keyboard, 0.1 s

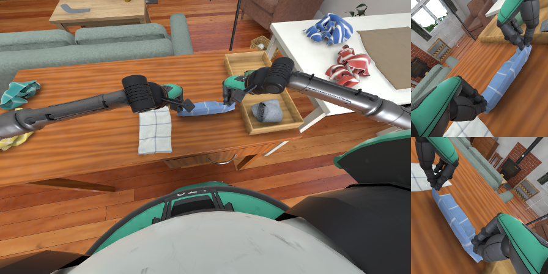R 93 421 344, -6 100 0, -58 -3 82, 0, tips 13 39 125, 24 46 124, 3 49 126, -12 47 121, -28 49 109. L -92 421 309, 2 100 4, -26 4 -97, 0, tips 15 -45 124, 23 -53 126, 4 -47 125, -12 -47 122, -28 -49 109. Base. Head -10 58. Camera 1273, 2 91 42, 100 -2 0

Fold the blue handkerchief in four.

R> d1 f5 s7 L> d1 f5 s7
